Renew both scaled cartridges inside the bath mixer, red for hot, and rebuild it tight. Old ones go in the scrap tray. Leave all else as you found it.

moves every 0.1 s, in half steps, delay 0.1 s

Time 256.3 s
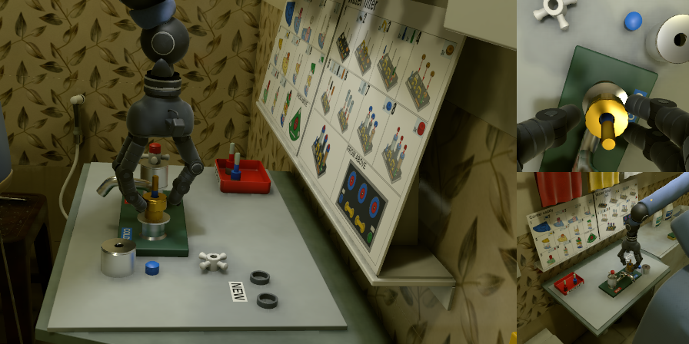C519 R466607504500600499418500443042t500467676i515531679m485531678e427471414

R498498504501402502500e495492504
R497498502500404500500
R497498502500404500500e494490505
R497498502500404500500
R497496502500404500500e492492503
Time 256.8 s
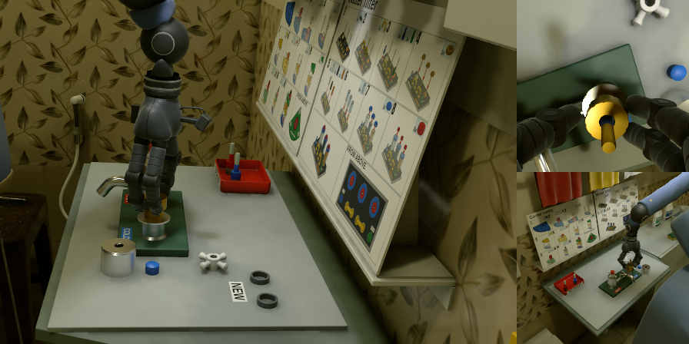C519 R465607504500600499484499401042t500467676i515532679m485531678e426469416

R497496502500404500500
R496498501501404502500e494490502
R496498501501404502500t500502501i500496500m500497500
R497498502500404500500t500504501i500494500m500495500e495492504
R498498501500404500500t500504500m500495500
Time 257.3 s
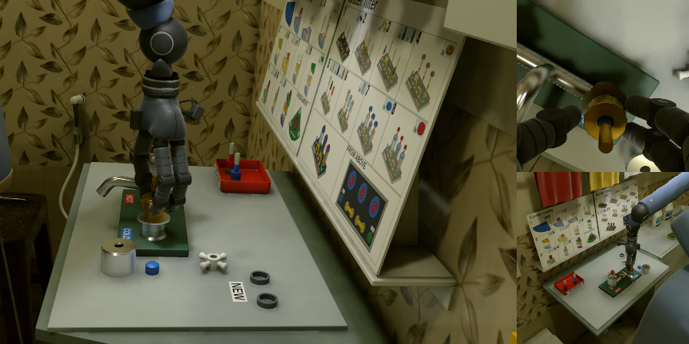C519 R465607504500600500566500425040t500468677i515530679m485530678e425466418

R498496501500424500500t500506500i500494500m500500499e494494502
R498498501500462500500t500506500i500494500m500501500
Rt500504499i500496499m500496499
Rt500512495i500490496m500488497
R498500501t500520492i500483494m500481495
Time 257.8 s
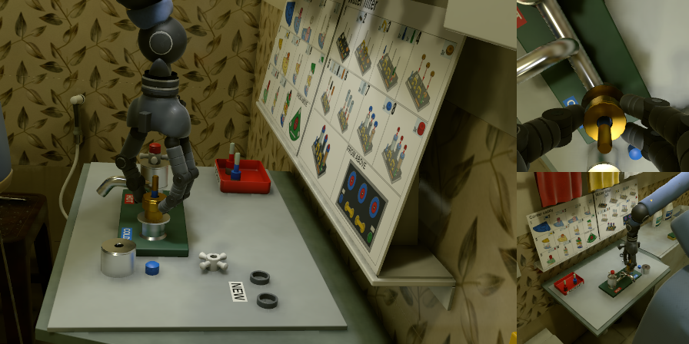C519 R465607504500600499592499460033t500471677i515526679m485529678e424464419

Rt500517494i500486495m500485496
Rt500517494
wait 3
R498498504500514500500
R498498504500534500500
R500498503500562500500t500518494i500486495m500485496e503510490
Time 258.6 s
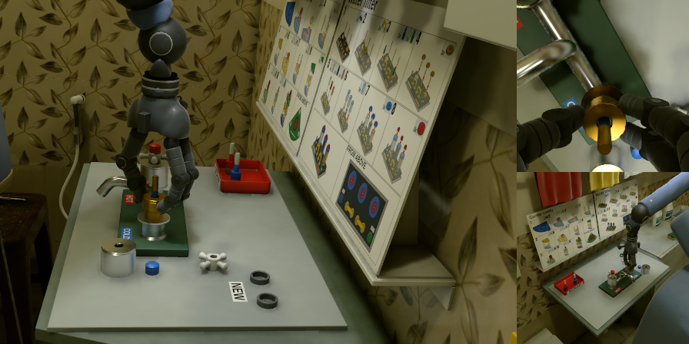C519 R465607504500600499588499453031t500472676i515525678m485527678e424464419

R498498504500586500500t500521492i500483494m500482495
R498498504500598500500t500524491i500481493m500481494e507514490
R498498504500598500500
R498498504499600498500m500480494e509514488
R498498504499600498500
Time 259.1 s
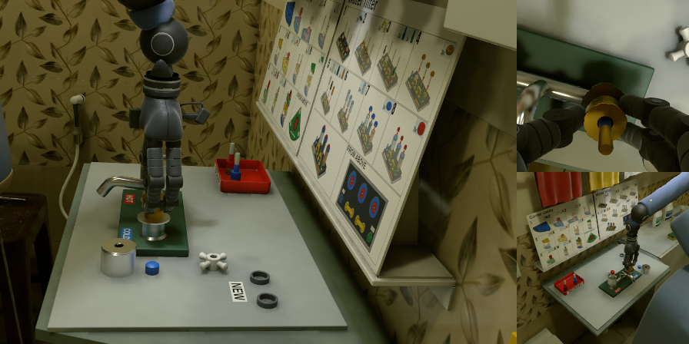C519 R465607504500600499528499404030t500473676i515525678m485527678e425467417

R498498504500598500500e506514488
R498498504500598500500
R498498504500600500500e506516488
R498498504499600498500
R498498504499600498500e506516488
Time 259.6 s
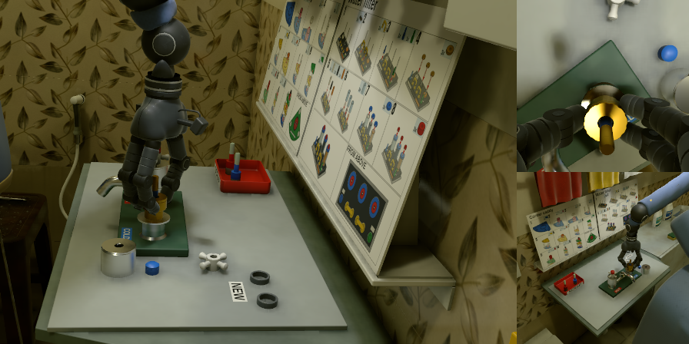C519 R466607503500600499441499419030t500474676i515525678m485527678e427470415

R499498506500598497500
R499498506502598499500e505514486
R499498506500598500500
R499498506499600498500
R499498506499600498500e504516489
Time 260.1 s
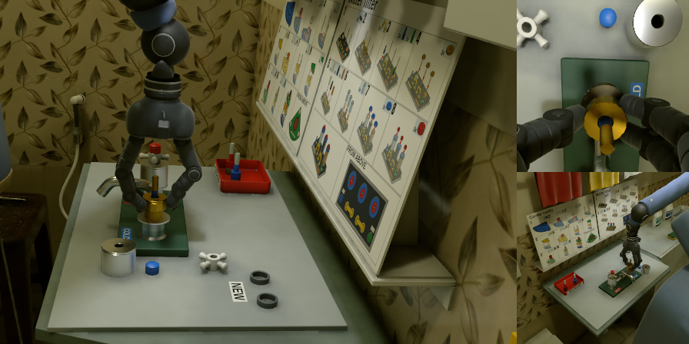C519 R466607503500600499400500497030t500474676i515525678m485527678e428473413

R499498506499598498500
R499498506499600498500e504514489
R499498506500600497500
R499498506500600497500e503514488
R499498506500598500500
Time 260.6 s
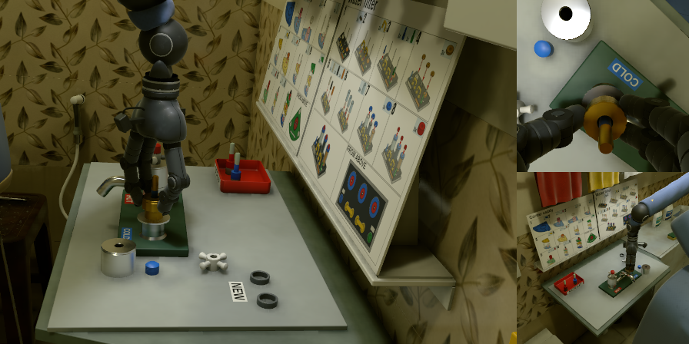C519 R465607502500600500436501577030t500473676i515525678m485526678e429476410

R500498507500598500500e505512494
R499498506499600498500
R499498506499600498500e504512492
R501498504499600498500
R501498504499598498500e504512492
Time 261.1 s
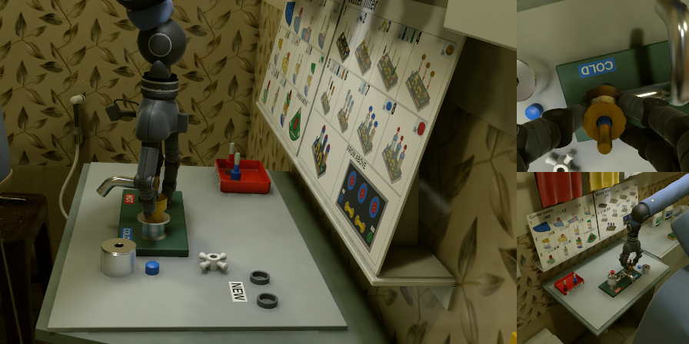C519 R465607503500600500522500598030t500473676i515524678m485526678e430479409

R501498504500598500500
R501498504500598500500e504512492
R500498503500580500500t500513496i500490497m500489497
R500498503499542498500t500501500i500499500m500499500
R500498503t500499500i500501500m500501500
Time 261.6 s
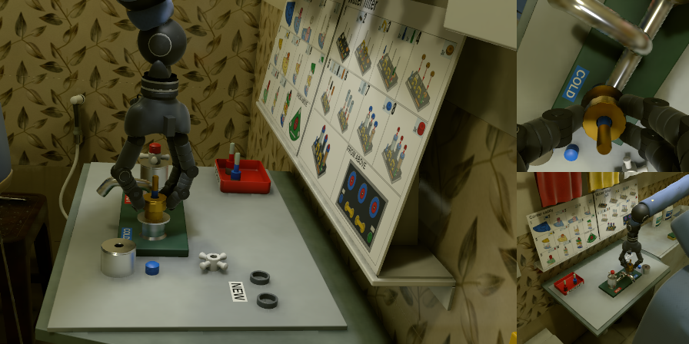C519 R464607503500600500585500553030t500472677i515525678m485526678e432481408

R500498503500498500500t500498500i500503500m500503500
R498498501500478500500t500497500i500504500m500504500
R498498501500442500500i500504500m500504500e496496498
R500498503500414500500t500498499
R500498503500404500500e496492501
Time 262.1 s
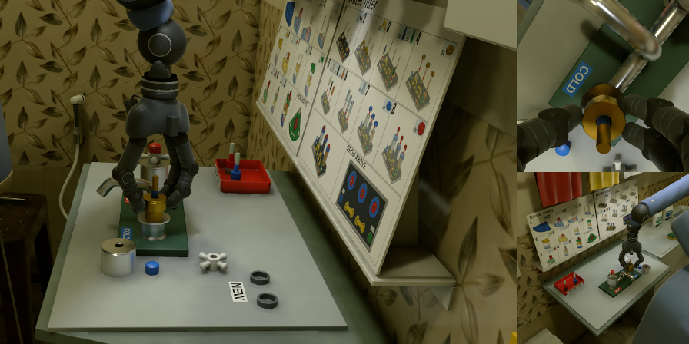C519 R465607503500600500568500573039t500468677i515529678m485531678e431481408

R500498500500404500500
R500496500500404500500i500501500e494492502
R501496502500404500500
R500496503500404500500t500500501i500501500e495492504
R500498503501404502500i500501500
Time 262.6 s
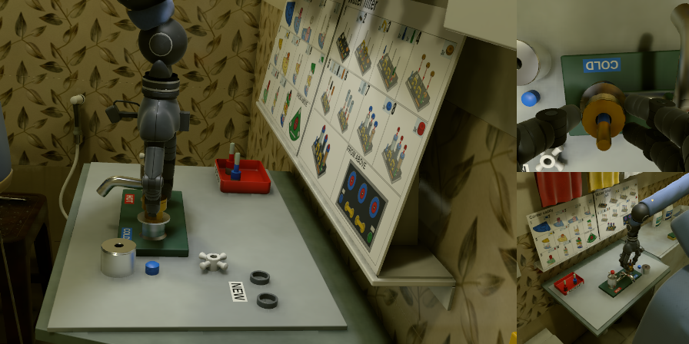C519 R465607503500600500487500599041t500467676i515530678m485532678e430478409

R500498503500404500500e496492505
R500498503500404500500
R501498504500404500500e496492508
R501498504500404500500
R500496503500404500500e496492505
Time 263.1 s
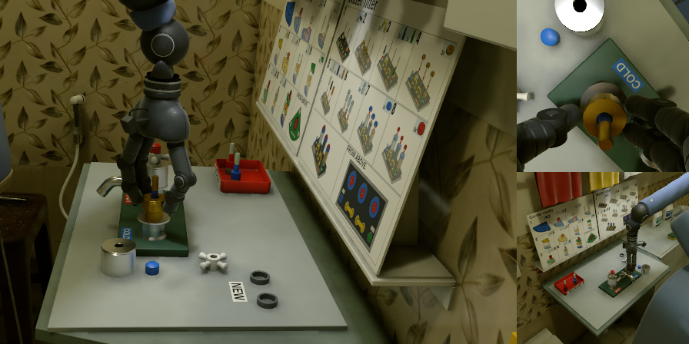C519 R466607503500600500415500552042t500467677i515531678m485532678e429475411

R498496504500404500500
R498498504500404500500e496492505
R498498504500404500500
R498498504500402500500e494490505
R498498504500404500500
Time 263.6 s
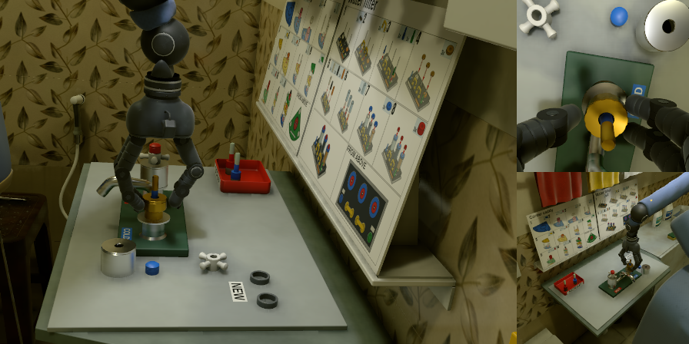C519 R466607504500600499406500467042t500467677i515531678m485532678e428473413

R498498504500404500500e495492504
R498498504501404502500
R497496502501404502500e494492502
R497496502500404500500
R497496502500404500500e494490505
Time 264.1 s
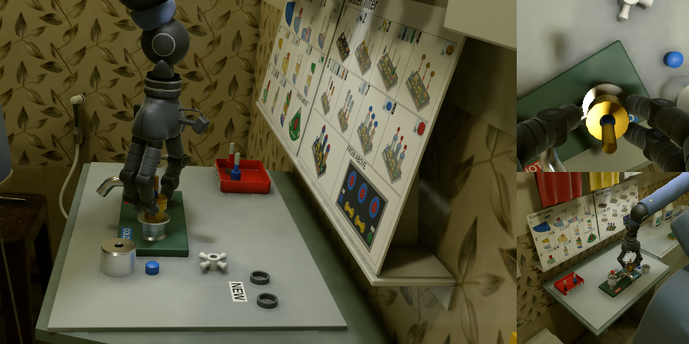C519 R465607504500600500466500406042t500467677i515531678m485532678e427470415

R497498502500404500500
R497498502501404502500e494492502
R496498501501402502500
R497498500500404500500t500503500i500497500m500497500e492490503
R497498500500404500500t500506500i500494500m500495500
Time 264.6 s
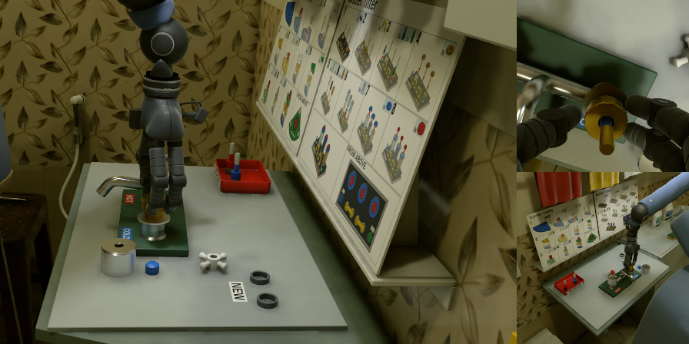C519 R465607504500600500552500415042t500467677i515531678m485532678e425467417

R497496502500404500500m500495500e494490505
R497496502500424500500t500506500i500494500m500495500
R498498501500462500500t500500499i500494500m500500499
Rt500510497i500493498m500493498
R500500503t500519493i500487495m500486495
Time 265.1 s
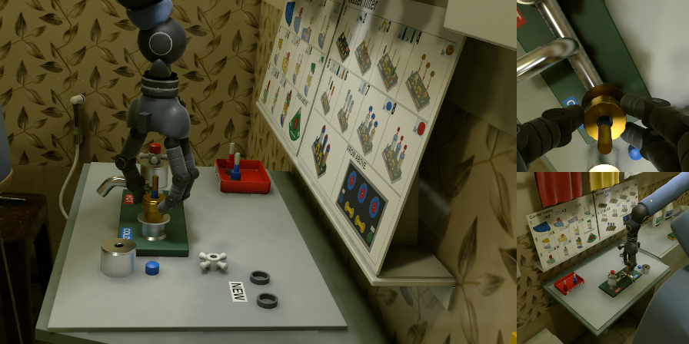C519 R465607503500600499592499460033t500471677i515526679m485528678e424464419

Rt500521493i500487495m500485496
Rt500518494i500488496m500487497
Rt500520492i500486495m500485495
Rt500518494i500488496m500487496
hold
R498498501500508500500t500527489i500481493m500480493
R500498503500522500500t500534484i500475490m500474490
R500498503500546500500e515530476
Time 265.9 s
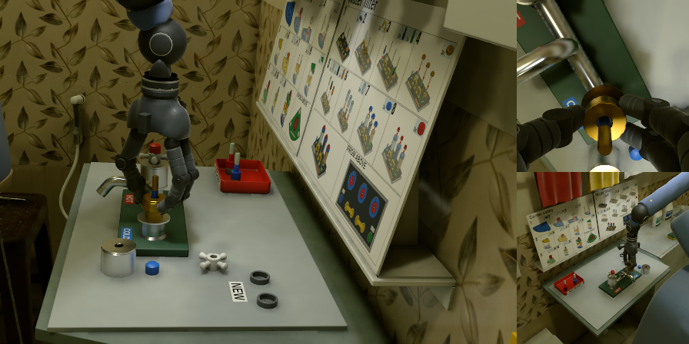C519 R465607504500600499591500458030t500473676i515525678m485527678e424464419

R500498503500574500500t500528488i500479493m500478493e521544467
R500498503500592500500t500530487i500478492m500477492
R500498503499596498500t500533484i500475490m500474490
R498498504499596498500t500535483i500473489m500472489e508514491
R498498504500598500500
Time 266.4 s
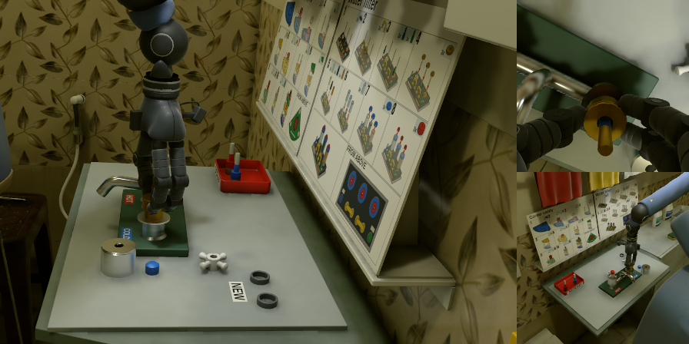C519 R465607504500600499546500411029t500474676i515525678m485527678e428471414

R498498504500598500500e504514489
R498498504500596500500
R498498504499596498500e506514491
R498498504500596500500
R498498504500596500500e504514489
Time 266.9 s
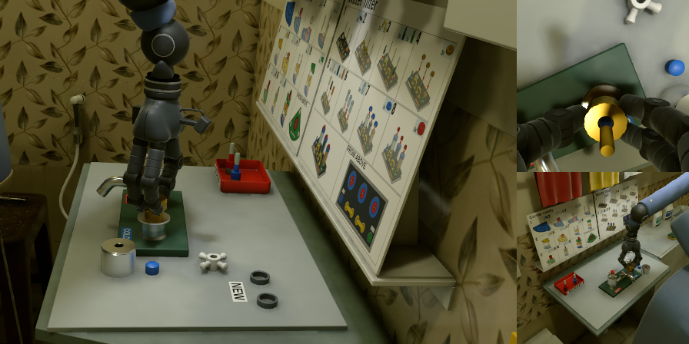C519 R466608503500600499459499409029t500474676i515525678m485527678e429474412

R498498504500598500500
R496498505499598498500e504512489
R496498505499596498500
R498498507499584498500e504510489
R498498507502566499500
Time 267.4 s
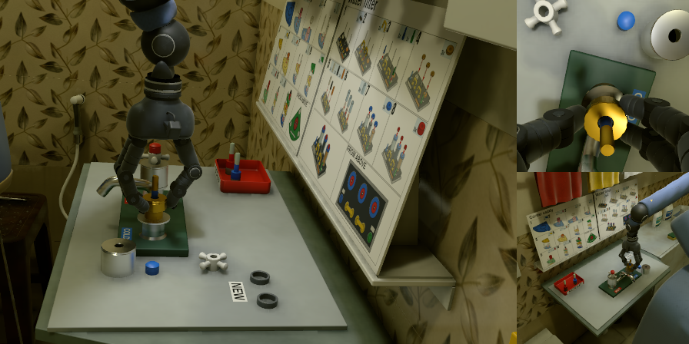C519 R466608503500600499403500475029t500474676i515525678m485527677e430477411

R498498507502556499500
R498498507500552500500e502506496
R499498508500552500500
R499498508499552498500
R499496508499552498500
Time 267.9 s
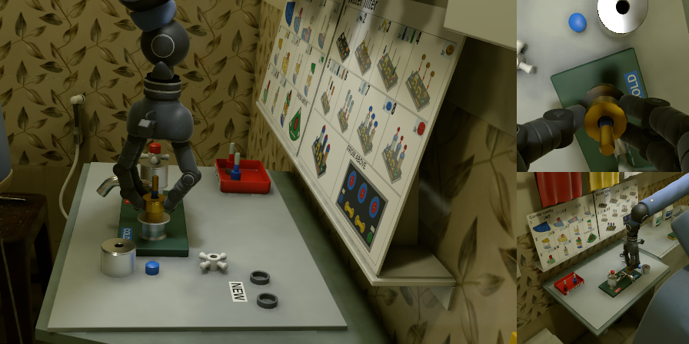C519 R465608502500600500404500529029t500474676i515525678m485527677e431479409

R499496508500552500500e502508493
R499498508502554499500
R500496507500554497500
R500496507499552498500e502506496
R500498507500552500500
